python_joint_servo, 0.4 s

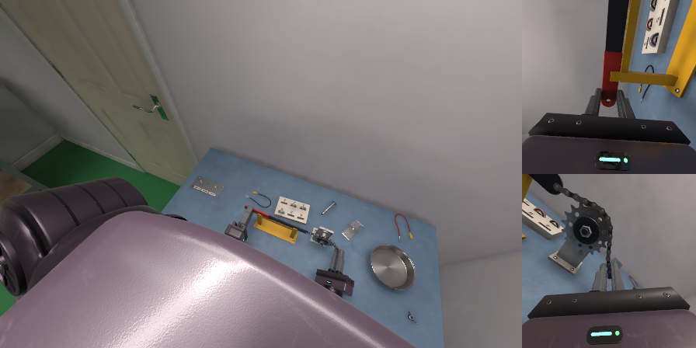R joints -30 -1 -11 77 2 43 128, 384 -120 69, 99 14 1, 9 -68 73, 8. L joints -39 12 -24 90 43 35 111, 339 224 113, 99 14 -1, -1 0 -100, 27. Torso joints 944. Base. Camera 112 38 794, 48 29 -83, 52 -85 0
right.servo_j([-0.532, -0.013, -0.199, 1.345, 0.035, 0.757, 2.233])
right.gripper.move(0.008)
left.servo_j([-0.675, 0.216, -0.426, 1.568, 0.758, 0.609, 1.945])
left.gripper.move(0.027)
torso.move(0.944)
base.move(0.000, 0.000, 0.000)

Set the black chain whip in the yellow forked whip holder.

right.servo_j([-0.514, -0.084, -0.146, 1.282, -0.066, 0.781, 2.429])
right.gripper.move(0.000)
left.servo_j([-0.674, 0.214, -0.425, 1.565, 0.760, 0.614, 1.947])
left.gripper.move(0.000)
